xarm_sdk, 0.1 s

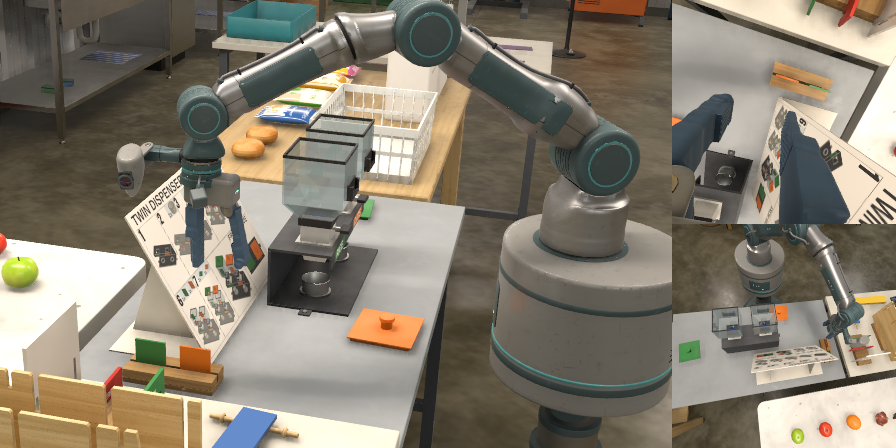R 592 420 213, -1 3 -100, 99 16 0, 61. Base. Camera -145 1697 888, 34 -86 -38, -92 -38 4
arm.set_servo_cartesian([592.4, 419.6, 213.3, -179.8, -1.9, 99.4])
arm.set_gripper_position(574)
base.move(0.0, 0.0, 0.0)

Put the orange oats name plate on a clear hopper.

arm.set_servo_cartesian([603.7, 451.1, 151.7, -180.3, -3.1, 99.6])
base.move(0.1, -0.2, 0.0)
